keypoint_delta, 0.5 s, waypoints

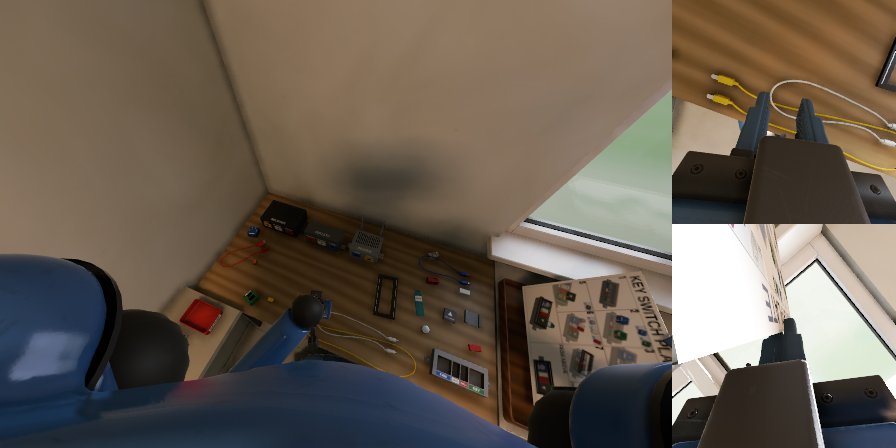R 797 589 81, 7 46 89, -81 -49 32, 2. L -57 757 220, 5 94 34, 99 0 -15, 30. Base. Camera 934, 0 81 59, 100 0 0

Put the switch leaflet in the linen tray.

R500533500496499500503504498 L500500500 B500500500
